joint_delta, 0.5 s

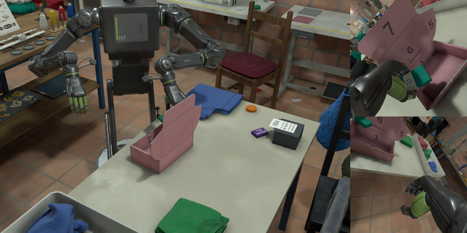R joints 18 49 -15 126 45 -84 24, 433 -255 168, 0 -1 -100, 97 25 -1, 45, tips 15 17 124, 21 77 125, 4 77 125, -13 77 122, -28 79 110. L joints 68 32 -78 102 35 -93 88, 534 135 151, 0 0 -100, -92 -39 0, 49, tips 15 -15 124, 20 -78 125, 4 -79 125, -12 -78 122, -27 -90 109. Torso joints 437. Base. Camera 1925 -127 1059, -83 16 -54, 18 98 2

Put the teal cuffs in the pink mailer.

R501500501502501499501499t500500500i500499500l500500500 L516242508109456503567485t500489499i500505499m500503500r501502500l500500500 B500500500
